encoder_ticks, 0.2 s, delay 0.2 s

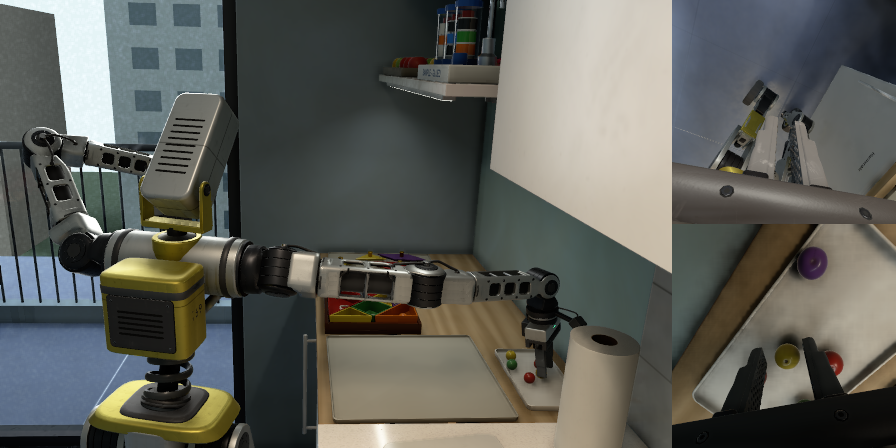R joints 57 83 -59 25 -94 78 -123, 232 -806 35, 1 -16 -99, -90 43 -7, 36. L joints -28 141 51 123 -48 76 -94, 321 159 220, 0 1 -100, 42 -91 -1, 14. Torso joints 419. Base. Camera -997 -528 697, 95 17 -27, 19 -98 2
2693,2993,1377,2334,975,2932,654,36,1729,3647,2631,3449,1501,2908,981,14,419,0,0,2048

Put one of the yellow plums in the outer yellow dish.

2679,2987,1375,2324,990,2920,649,36,1729,3646,2631,3449,1501,2908,982,14,419,0,0,2048
